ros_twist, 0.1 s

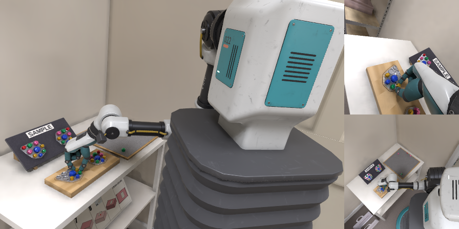R 393 -303 39, 0 0 -100, 100 -8 0, 3, tips 16 33 124, 17 58 125, 7 45 63, -10 43 56, -22 41 51. Base. Camera 316 467 591, -27 -88 -38, -96 23 15

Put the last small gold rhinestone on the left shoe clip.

twist: {linear: {x: 0.000, y: 0.000, z: 0.000}, angular: {x: 0.00, y: 0.00, z: 0.00}}
gripper: {position: 0.011}
thumb: {thumb_x: 0.000, thumb_y: 0.000, thumb_z: 0.000}
index: {index_x: -0.009, index_y: 0.014, index_z: 0.007}
middle: {middle_x: 0.000, middle_y: -0.030, middle_z: 0.020}
ring: {ring_x: 0.000, ring_y: 0.010, ring_z: 0.020}
little: {little_x: 0.000, little_y: 0.000, little_z: 0.020}
cmd_vel: {linear: {x: 0.000, y: 0.000}, angular: {z: 0.00}}
